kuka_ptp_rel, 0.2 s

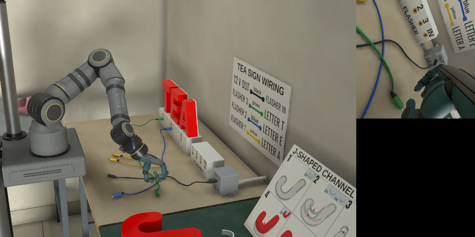R joints -26 57 -69 132 -52 -51 48, 395 -239 45, -1 -33 -95, 100 -3 0, 9, tips 15 24 91, 15 55 92, 5 36 62. Torso joints 569. Base. Camera -7 -1552 839, 32 87 -37, 94 -33 2

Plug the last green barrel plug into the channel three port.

PTP_REL {A1 0.05, A2 0.61, A3 0.58, A4 -0.04, A5 0.97, A6 0.07, A7 -0.44}
